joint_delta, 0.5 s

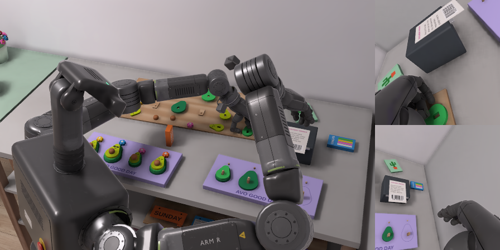R joints 122 40 -68 97 -100 103 -126, 519 -178 328, 0 0 -100, 100 0 0, 96, tips 15 -12 123, 21 106 124, 4 106 125, -13 107 122, -28 104 102. L joints 86 26 -72 58 82 -58 -14, 696 133 4, 0 0 -100, -75 66 0, 28, tips 17 -17 107, 16 -76 108, 6 -44 75, -10 -40 66, -21 -39 60. Torso joints 180. Base. Camera -122 -769 1034, 42 65 -63, 83 -56 -3

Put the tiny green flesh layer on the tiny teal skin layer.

L500500499499499500501491t500494500i500508500m500500500r500500500l500500500 B500500500
